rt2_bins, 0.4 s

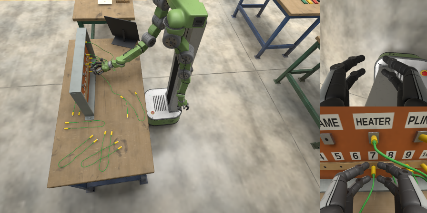R 672 16 943, 95 0 -31, 0 -100 0, 16, tips 18 -16 145, 18 16 145, -18 15 145, -18 -15 145. L -147 275 571, -27 11 -96, 96 1 -27, 40, tips 18 28 147, 18 -28 147, -18 -28 147, -18 28 147. Base. Camera 343 1074 2112, -14 -48 -87, -99 14 8

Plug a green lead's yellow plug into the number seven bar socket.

0 132 128 127 128 128 128 210 128 128 128 128 129 129 128 128 128 128 128 128 128 128 128 128 128 128 173 128 128 128 128 128 128 128 128 128 128 128 128 128 128 128
